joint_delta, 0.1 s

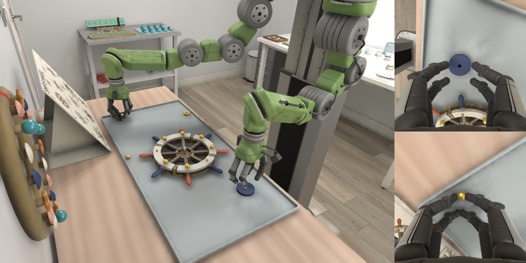R joints 17 32 43 19 142 114 -25, 624 -368 20, 0 0 -100, -86 51 0, 10, tips 18 -11 146, 18 16 146, -18 5 146, -18 -6 146. L joints 9 -39 86 65 121 147 -54, 415 247 55, 0 0 -100, 97 24 0, 42, tips 19 29 147, 18 -29 147, -18 -29 147, -18 29 147. Torso joints 659. Base. Camera 881 723 630, -43 -72 -54, -87 50 3

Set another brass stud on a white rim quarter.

R500496520498490519489490t500511495i500483493m500484492r500515492 L500500500500500500500501t500500500i500500500m500500500r500500500 B500500500
